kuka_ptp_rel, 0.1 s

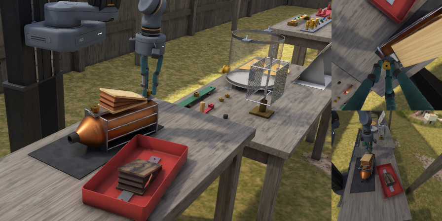R joints -31 61 32 122 -7 29 154, 468 -76 145, 0 0 -100, -20 -98 0, 25. Torso joints 839. Base. Camera 994 -1245 638, -33 85 -40, 92 39 6

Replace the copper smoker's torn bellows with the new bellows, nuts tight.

PTP_REL {A1 -0.34, A2 0.32, A3 -0.15, A4 0.35, A5 -0.02, A6 -0.68, A7 0.62}
GRIP(35.5)
